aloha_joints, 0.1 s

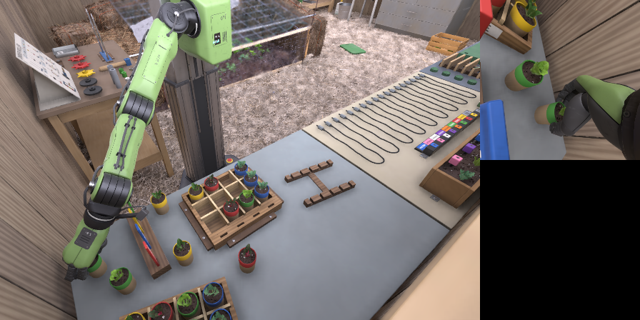R joints 36 50 40 -66 26, 429 -737 878, -37 -20 -91, 47 -88 0, 42, tips 15 18 124, 24 74 125, 6 74 125, -10 40 66. Torso joints 704. Base. Camera 892 -649 1485, -52 50 -69, 71 71 -2
[0.635, 0.876, 0.695, -1.152, 0.449, 0.43, 0.015, 0.018, 0.124, 0.024, 0.074, 0.125, 0.006, 0.074, 0.125, -0.010, 0.040, 0.066, 0.704, 0.000, 0.000, 0.000]

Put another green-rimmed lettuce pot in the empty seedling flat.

[0.636, 0.875, 0.694, -1.152, 0.448, 0.27, 0.015, 0.022, 0.124, 0.023, 0.074, 0.125, 0.006, 0.073, 0.125, -0.010, 0.040, 0.065, 0.704, 0.000, 0.000, 0.000]
